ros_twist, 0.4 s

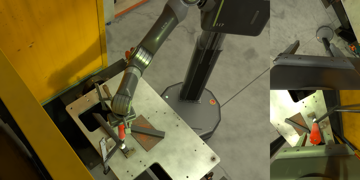R 615 -462 256, 0 1 -100, 47 -88 -1, 58. L 311 320 563, 0 0 -100, 0 -100 0, 110. Camera 1143 -388 1421, -53 -3 -85, -11 99 4

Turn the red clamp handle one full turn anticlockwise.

right_twist: {linear: {x: 0.000, y: 0.000, z: 0.000}, angular: {x: 0.00, y: 0.00, z: 0.00}}
right_gripper: {position: 0.018}
left_twist: {linear: {x: 0.000, y: 0.000, z: 0.000}, angular: {x: 0.00, y: 0.00, z: 0.00}}
left_gripper: {position: 0.110}
